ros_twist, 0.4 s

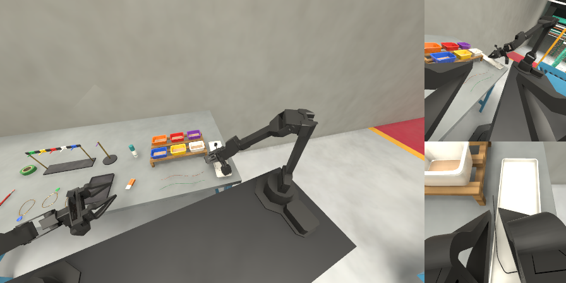R 387 -267 58, 67 -2 -74, 8 -99 10, 12. L 237 194 228, 30 -95 -10, -95 -30 9, 66. Camera -131 -33 692, 67 -29 -68, -40 -92 0

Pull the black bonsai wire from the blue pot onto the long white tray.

right_twist: {linear: {x: 0.041, y: 0.004, z: -0.024}, angular: {x: 0.30, y: 0.03, z: -0.24}}
right_gripper: {position: 0.012}
left_twist: {linear: {x: 0.000, y: 0.000, z: 0.000}, angular: {x: 0.00, y: 0.00, z: 0.00}}
left_gripper: {position: 0.066}
